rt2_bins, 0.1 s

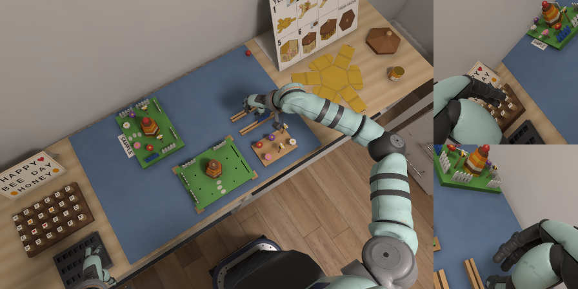R 615 -256 156, 2 2 -100, 88 48 3, 14, tips 13 25 105, 20 52 105, 6 53 105. L 419 352 251, 0 0 -100, -100 0 0, 81, tips 13 10 103, 18 -89 104, 3 -89 105. Base. Camera 304 80 1098, 27 -17 -95, -52 -85 0

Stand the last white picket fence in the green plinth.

0 134 112 128 128 129 113 210 128 128 128 128 128 128 128 128 128 128 128 128 128 128 128 0 128 128 128 128 128 128 128 128 128 128 128 128
